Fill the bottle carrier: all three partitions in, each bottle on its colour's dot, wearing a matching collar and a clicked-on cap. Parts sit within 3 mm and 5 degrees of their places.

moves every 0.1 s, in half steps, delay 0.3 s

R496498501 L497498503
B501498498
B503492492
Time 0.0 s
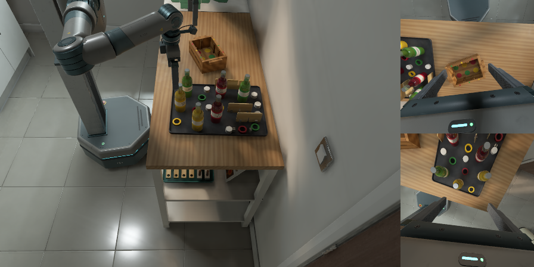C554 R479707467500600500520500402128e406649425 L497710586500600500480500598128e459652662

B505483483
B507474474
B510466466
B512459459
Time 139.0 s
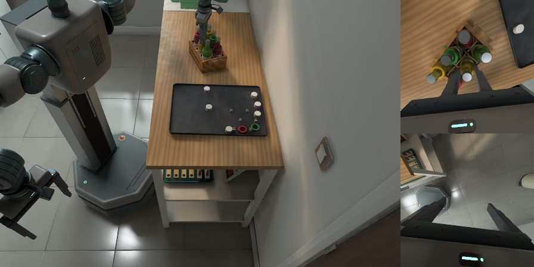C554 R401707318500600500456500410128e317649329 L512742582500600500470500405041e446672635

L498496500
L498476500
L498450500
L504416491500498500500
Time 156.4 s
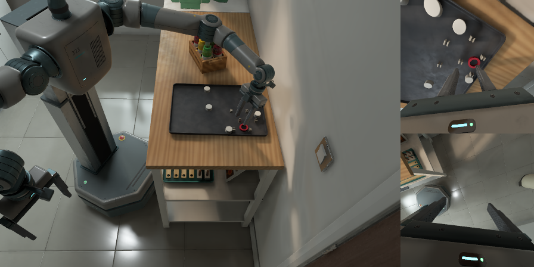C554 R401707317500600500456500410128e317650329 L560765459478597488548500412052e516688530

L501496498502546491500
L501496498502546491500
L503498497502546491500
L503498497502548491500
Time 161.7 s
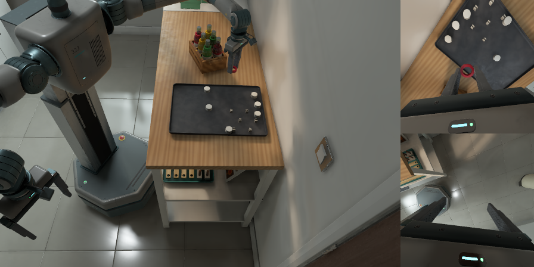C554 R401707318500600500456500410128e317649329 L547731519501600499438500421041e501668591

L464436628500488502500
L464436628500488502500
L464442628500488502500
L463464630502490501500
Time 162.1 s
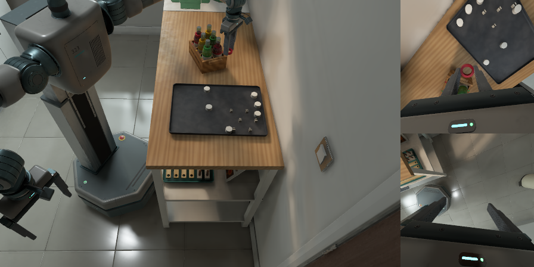C554 R401707318500600500456500410128e317649329 L542720540501600499444500417041e489667606

L462496628502492501500
L469534612502494500500
L476564588500494500500
L484570555
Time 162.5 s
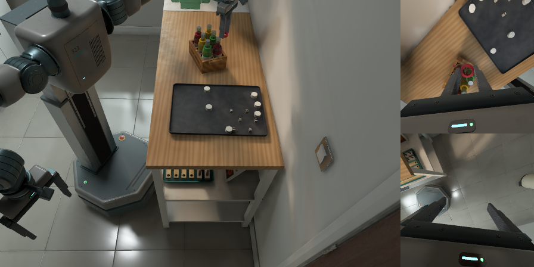C554 R401707318500600500456500410128e317649329 L536714561500600499449499414041e476667618

L490562529
L495538512
L497518503
hold
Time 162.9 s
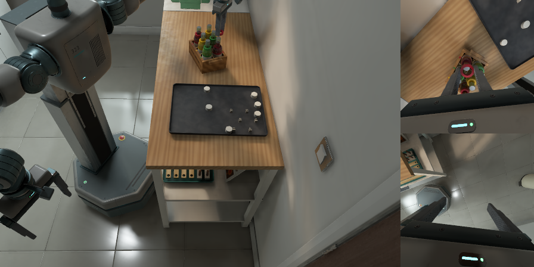C554 R401707318500600500456500410128e317649329 L533724573500600499452499412041e467670624

hold
hold
hold
hold
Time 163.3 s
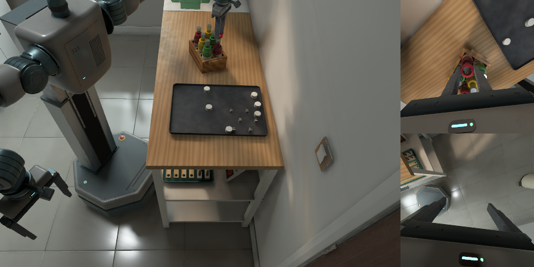C554 R401707318500600500456500410128e317649329 L533727573500600500452500412041e466670625

hold
L498498499
hold
L498498499
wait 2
L498510500
L498522500
L498532500
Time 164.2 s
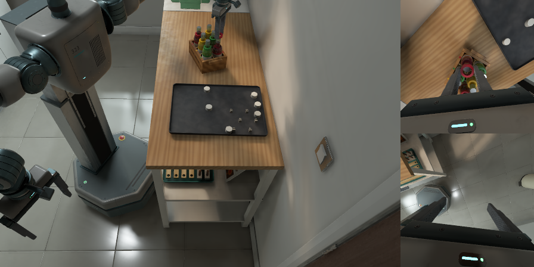C554 R401707318500600500456500410128e317649329 L533727573500600499452499412041e466670625

L500536500
L498548500
L498556500
L498554500
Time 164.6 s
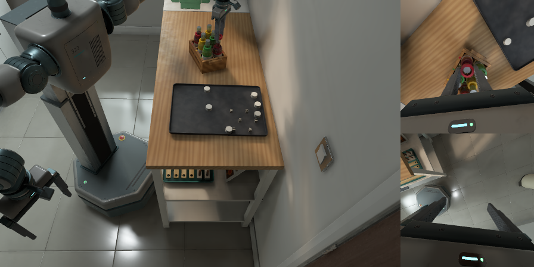C554 R401707318500600500456500410128e317649329 L533731573500600500452500412041e466671625

L499544502
L498526500
L496512501
L498502500
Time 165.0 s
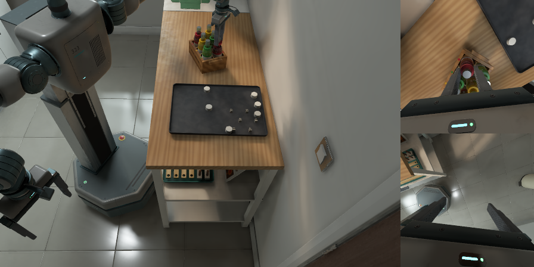C554 R401707318500600500456500410128e317649329 L533740573500600500452500412041e466672625

hold
hold
L498500500500500500511
hold
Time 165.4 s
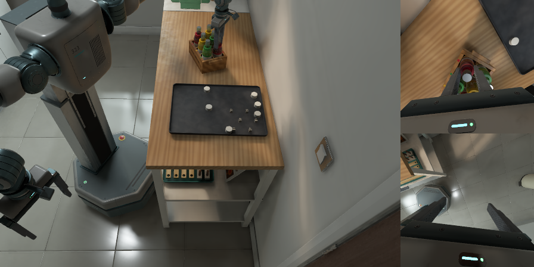C554 R401707318500600500456500410128e317649329 L533742573500600500452500412041e466672625

hold
hold
L498486500
L498466500
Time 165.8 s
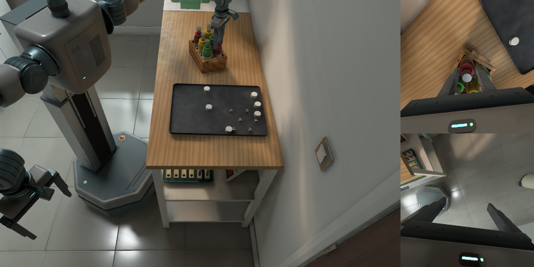C554 R401707318500600500456500410128e317649329 L533742573500600500452500412052e466672625

L498438499
L496412493
L494398473500500500497
L491400445
L488426414
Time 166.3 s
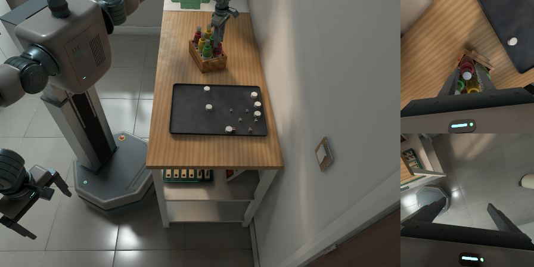C554 R401707318500600500456500410128e317649329 L533736573500600499452500412052e466671625

Re502500500 L486462390e564482456
L484502380
L482536381
L481558385
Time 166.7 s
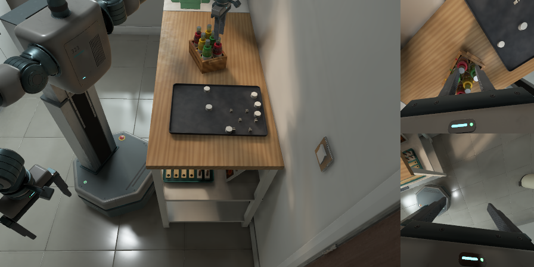C554 R401707318500600500456500410128e317649329 L532721560500600500452500412049e473669620

L482570389
L482572389
L484572389e564510433
L484572389e565510427
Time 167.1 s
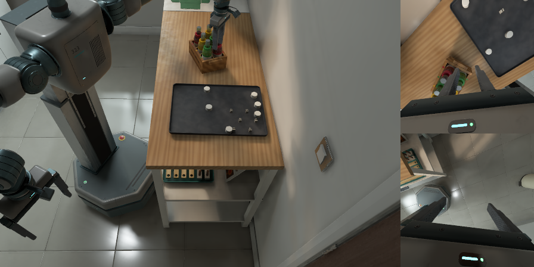C554 R401707318500600500456500410128e317649329 L529727543500600500452500412049e483669612

L484570389
L482570389
L482570389
L484572389
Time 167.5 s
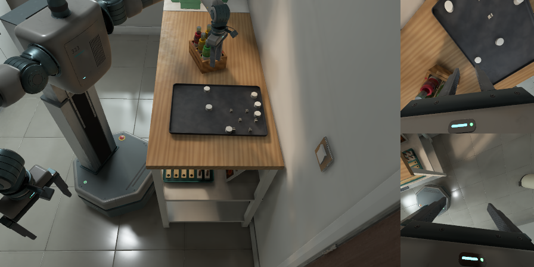C554 R401707318500600500456500410128e317649329 L527741522500600500452500412049e494671600

L484572389
L485570393
L485564401e543530405
L487556417
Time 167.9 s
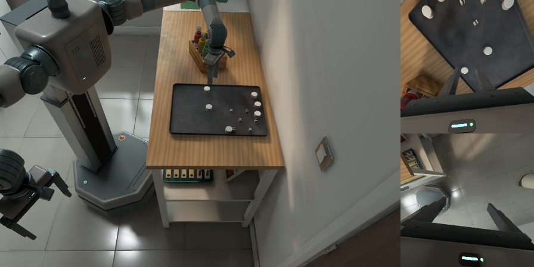C554 R401707318500600500456500410128e317649329 L524752505500600500452500412049e504676585

L489544437
L493528461
L495514481
hold
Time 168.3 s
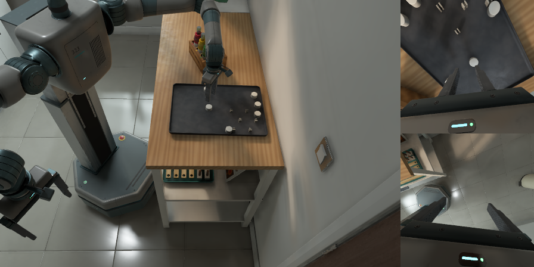C554 R401707318500600500456500410128e317650329 L522764488500600500452500412049e510681571

hold
hold
hold
hold
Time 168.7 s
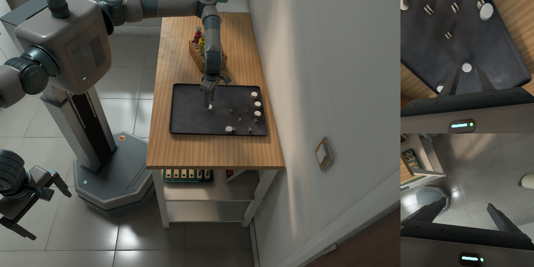C554 R401707318500600500456500410128e317650329 L521765485500600500452500412049e511682568

hold
L499500504
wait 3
L500518502
L501536504
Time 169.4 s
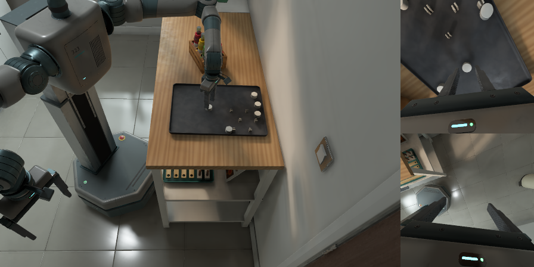C554 R401707318500600500456500410128e317650329 L521766485500600500452500412049e511682568

L499548504
L499546502
L499530502
hold
L500502502
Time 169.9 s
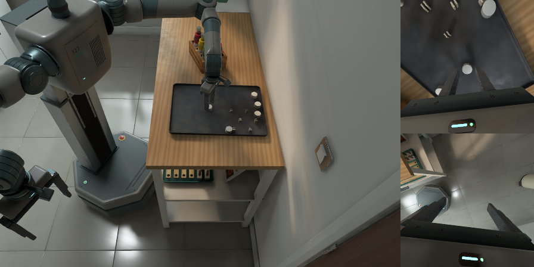C554 R401707318500600500456500410128e317650329 L522772485500600500452500412049e511686568

L499500502500500500460
L499500502500500500460
L499500502500500500468
hold
